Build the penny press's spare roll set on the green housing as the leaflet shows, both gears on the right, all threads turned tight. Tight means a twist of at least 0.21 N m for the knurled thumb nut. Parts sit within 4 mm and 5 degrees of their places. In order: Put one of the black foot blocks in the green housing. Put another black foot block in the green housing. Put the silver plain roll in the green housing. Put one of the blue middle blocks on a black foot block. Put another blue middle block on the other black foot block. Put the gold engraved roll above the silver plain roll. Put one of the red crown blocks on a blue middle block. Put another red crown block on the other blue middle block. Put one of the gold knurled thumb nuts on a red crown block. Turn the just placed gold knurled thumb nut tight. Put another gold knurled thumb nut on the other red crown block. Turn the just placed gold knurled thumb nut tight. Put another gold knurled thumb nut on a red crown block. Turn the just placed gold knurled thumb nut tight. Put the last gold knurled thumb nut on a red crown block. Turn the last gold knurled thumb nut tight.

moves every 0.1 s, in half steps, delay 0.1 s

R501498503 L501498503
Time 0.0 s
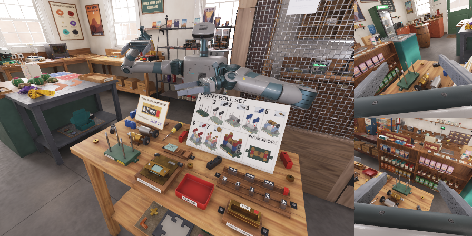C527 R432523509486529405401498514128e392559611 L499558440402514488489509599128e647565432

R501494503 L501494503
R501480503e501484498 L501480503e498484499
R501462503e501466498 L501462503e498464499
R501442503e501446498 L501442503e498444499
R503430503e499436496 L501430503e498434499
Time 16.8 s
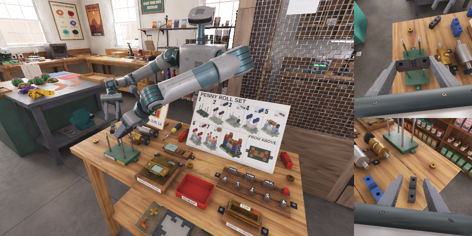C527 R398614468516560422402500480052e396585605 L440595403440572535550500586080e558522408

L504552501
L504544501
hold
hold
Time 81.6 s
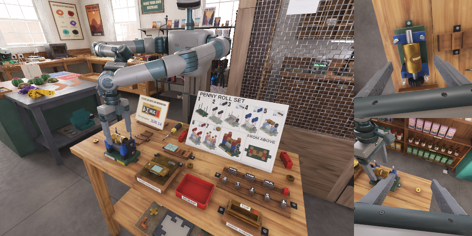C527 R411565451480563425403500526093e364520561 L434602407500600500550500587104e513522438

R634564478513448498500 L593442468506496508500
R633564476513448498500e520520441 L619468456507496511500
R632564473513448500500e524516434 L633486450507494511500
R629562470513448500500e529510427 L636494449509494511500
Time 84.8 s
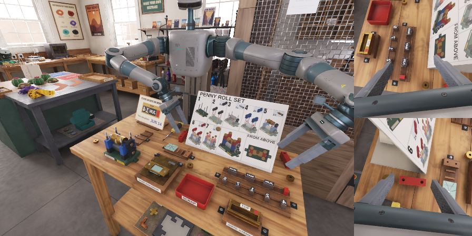C527 R507615444545587478456500410093e408527500 L603598367446583515526500597104e633528441

L624536559503492516500
L609544577505492516500
L594550591505492516500
R501498503 L571554600503494516500
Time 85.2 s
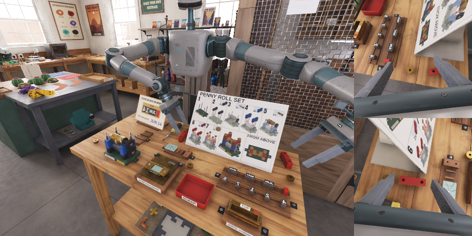C527 R507615444545587478456500410093e408527500 L621605376438577514522500598104e640532447

L554552603502494513500e571500564
L533542589501496511500
L518532572502496507500
L506518544
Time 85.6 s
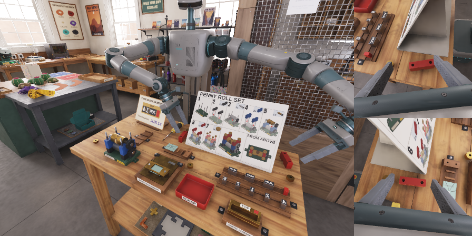C527 R507615444545587478456500410093e408527500 L629613390432573513519500598104e651531458

hold
L499502510
hold
hold
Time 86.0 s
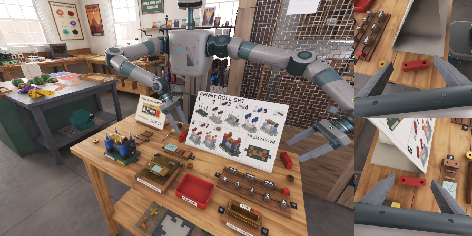C527 R507615444545587478456500410093e408527500 L629615393432572513519500598104e652530459

L501496504
R499498504
hold
R496498505
R496498505
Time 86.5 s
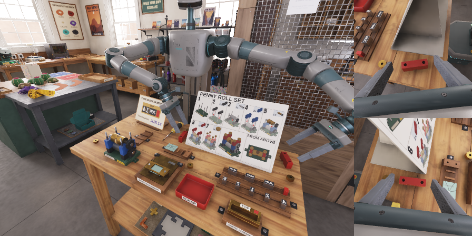C527 R507615444545587478456500410093e408527500 L629614393432572513519500598104e652530459

R496498505
hold
hold
R499498504
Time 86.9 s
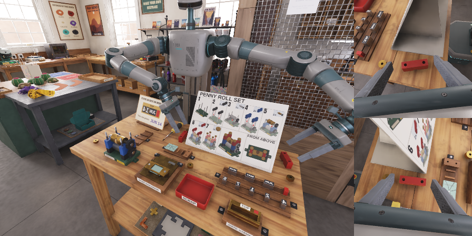C527 R506615444545587478456500410093e407527500 L629614393432572513519500598104e652530459

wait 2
R502518501
R503536499500498500500e518524491
R508558496e525538489
R508566494
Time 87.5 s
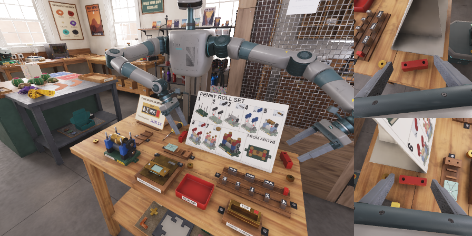C527 R507620444545587479457500410093e409530500 L629614393432572513519500598104e652530459

R510562497
R509552499
R504532499
R502516501
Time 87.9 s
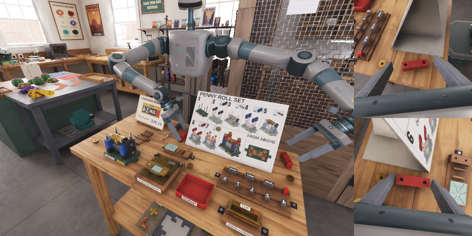C527 R508629443545587479457500410093e412536499 L629614393432572513519500598104e653530459

R499504502
hold
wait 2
R499498504500500500460
R499498502500500500460
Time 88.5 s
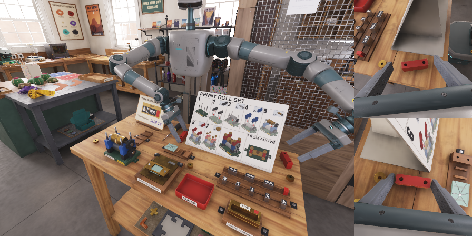C527 R508629443545587479457500410093e412537499 L629614393432572513519500598104e653530459

R499498502500500500460
R499498502500500500490
R499498502500500500490
R499498502500500500490
R499482502
R499456502
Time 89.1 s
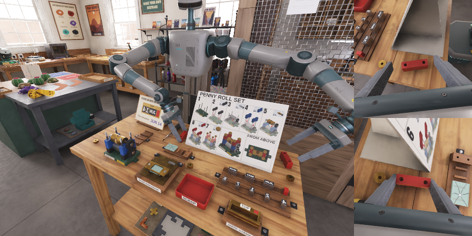C527 R508629443545587479457500410080e412537499 L629614393432572513519500598104e652531459

R497420501
R489390501e478428501
R468378495e467420510
R440378484499502497500e457420519
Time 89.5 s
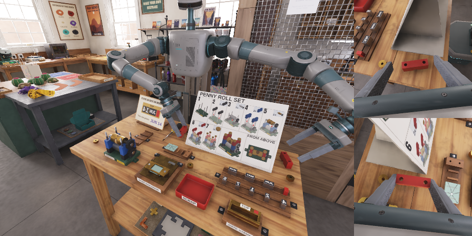C527 R507616442545587479457500410080e409528499 L629614393432572513519500598104e653530459

R410392473
R390402464498504499500
R378412462500504500500 L497496503
R372418461500504500500
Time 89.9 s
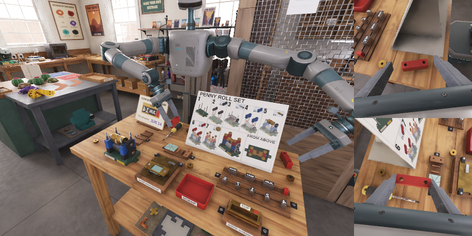C527 R492600437545587478455500410080e399518506 L629614393432572513519500598104e653530459

R368428459500504500500
R364436458
R362446457498504499500
R359456456498504499500
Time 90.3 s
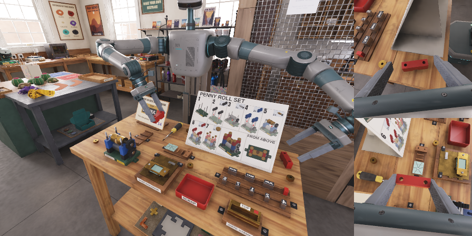C527 R471590430544587478454501411080e391515513 L629614393432572513519500598104e653530459

R357470455498506499500
R353482454
R355494455500504500500
R357502455500504500500
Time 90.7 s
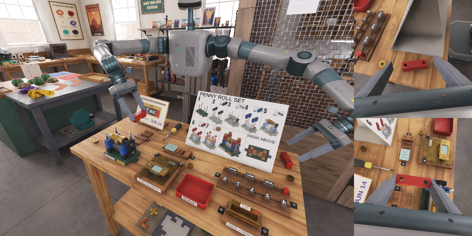C527 R448587422544587476452501412080e387517517 L629614393432572513519500598104e652530459

R368510459
R383516464497504501500
R402520471
R423522478
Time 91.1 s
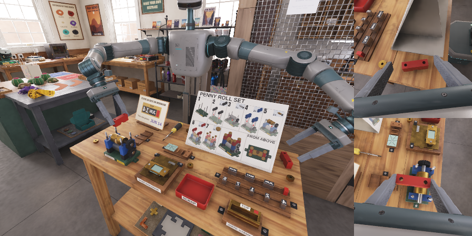C527 R429589416544587476451501413080e388521517 L629614393432572513519500598104e652531459

R446518486
R468512493
hold
hold
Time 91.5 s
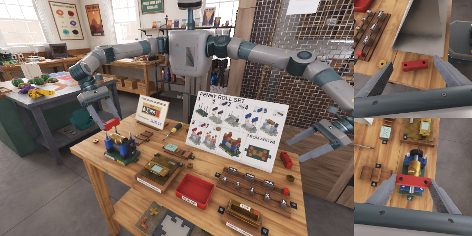C527 R422592414543587475450500413080e389523516 L629614393432572513519500598104e652530459

R499496504
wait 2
R494500504
R492504506
R489510507
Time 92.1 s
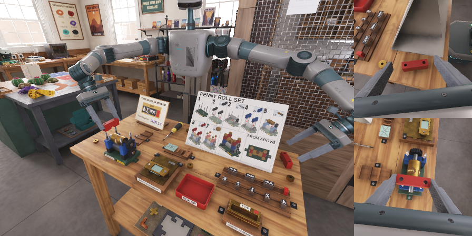C527 R422593414543587475450500413080e389524516 L629614393432572513519500598104e652530459

R489514509
R491520508
R494526506e508516496
R497540503e512520489
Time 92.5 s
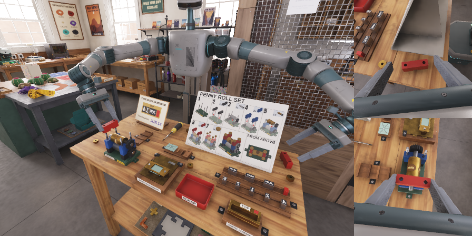C527 R420596414543587475450500413080e389526516 L629614393432572513519500598104e652530459

R499550504
R499542504
R501524504
hold
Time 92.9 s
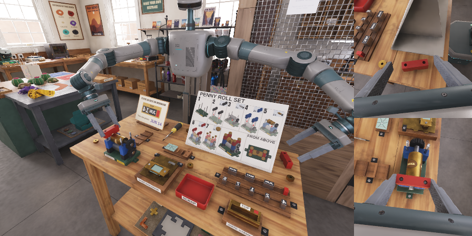C527 R420603414543587475450500413080e390528516 L629615393432572513519500598104e653531459

hold
hold
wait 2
R499500504
R499506504
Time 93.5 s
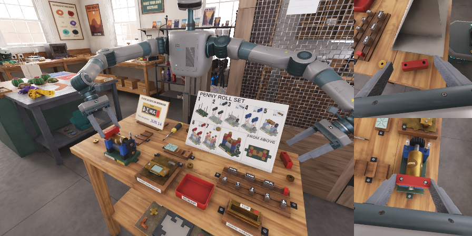C527 R420604414543587475450500413080e390529516 L629614393432572513519500598104e653531459

R499512504499502497500
R501512503
R501508503
R499502504500500500500
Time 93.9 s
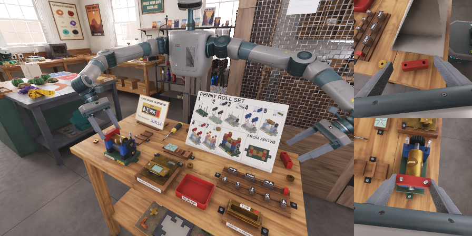C527 R420606414544586475449500414080e390531516 L629614393432572513519500598104e653531459

hold
hold
hold
R501500504500500500513 L492516506
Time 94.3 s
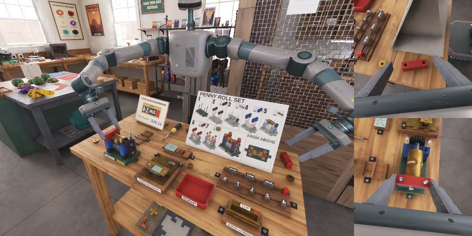C527 R420606414544586475450500414080e390531515 L629614393432572513519500598104e653531459

R501496504 L486534510499500502500
R501472504 L481556513
R498442506498504499500 L480564510
R495408515497516497500 L482562509
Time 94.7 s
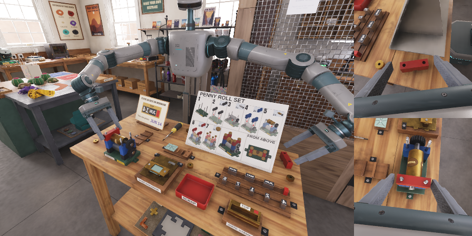C527 R420603414544586475449500414093e390529516 L627622394431571513519500598104e651534458

R490392528494534492500 L485550507
R483390545489556488500 L489530507
R479398556484572484500e408424627 L494514506
R477412560482576483500e422418623
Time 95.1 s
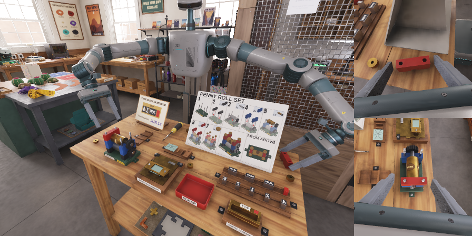C527 R418588419539583460430499429093e378519530 L625628394431571513519500598104e649538457

R480424559482572483500e442414609 Le490504492
R484436554484566486500e458428593
R484444552483562488500e468454580
R483444549482560490500e470492576
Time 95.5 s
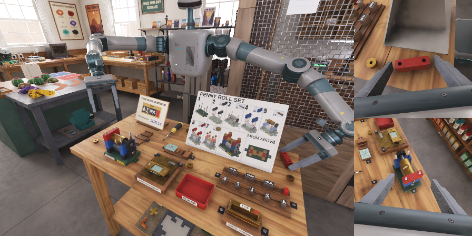C527 R414577427525576440408499460093e369507546 L625629395431571513519500598104e648539457

R481442550482560492500e472526571
R474434557480568495500e475560561
R466428562478576497500e481570549 Le494504498
R460420567475584500500
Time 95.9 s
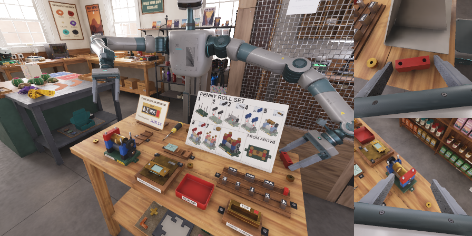C527 R411568436504570428400499494093e365513557 L625629395431571513519500598104e648538457

R458418566472584501500
R465428560475572504500
R472442550480556504500
R482462534488536504500
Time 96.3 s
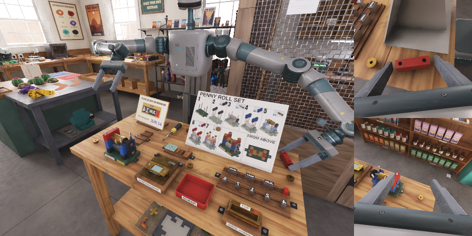C527 R406557445473559424406500533093e365517558 L625629394431571513519500598104e648539457

R489480520493520502500
hold
hold
hold
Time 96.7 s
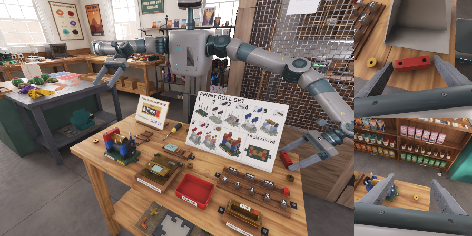C527 R405554447466557425409500541093e365517556 L625629394431571513519500598104e648539457

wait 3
R499500502 L495496502
L492496504
hold
R501500503
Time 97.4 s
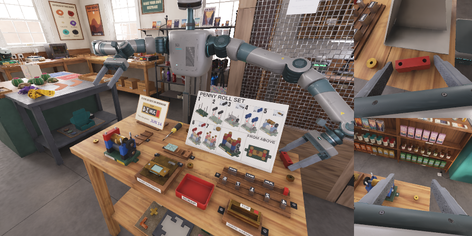C527 R405554447466557425409500541093e366517556 L624629394431571513519500598104e648538457

L499498504
hold
hold
hold
R524508498503498499460 L499496504500500500460
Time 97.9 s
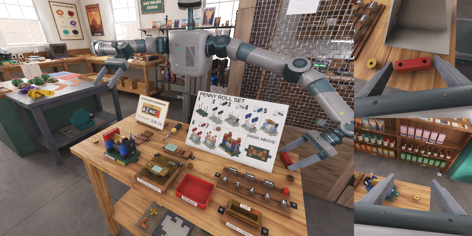C527 R405555447466557425409500541093e366517556 L624629395431571513519500598104e648538457

R554516491504496499460e517504449 L499496504500500500460
R593528481505492498464e533504416 L499496504500500500460
R620536477507490498500 L499492502500500500490
R637540475508488496500 L499470502500500500490
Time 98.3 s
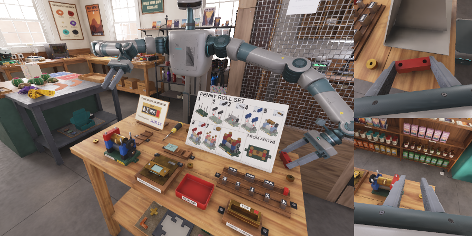C527 R416558444469559426408500538039e369518546 L624629395431571513519500598080e649538457

R645542478510488497500 L499440502500500500490
R647542483510488497500e570522380 L501404498
R650542488508488496500e578522383 L501378492
R652540495508486496500 L501366471499502502500
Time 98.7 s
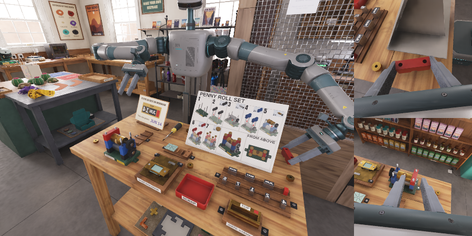C527 R439565440475563427405500532039e380521527 L624618394432572513519500598080e653531460

R652540499508486496500 L500364449499504502500
R651542509510486497500 L490372431500506500500
R648548519510486497500e597534408 L471380423500506500500
R641558531510486497500e597542419 L436398434500508500500
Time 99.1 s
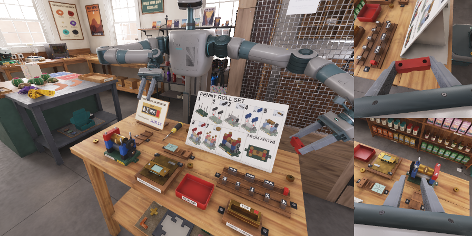C527 R463572441481567428403500525039e394527511 L624598384432572515521500598080e649528455

R634566539510486497500e596546429 L401414449499508502500
R629576548510486497500e595558439 L373436469499508502500
R624582553510486497500e593542443 L358450483499508502500
R619590555510486497500e594534448 L352464494499508502500
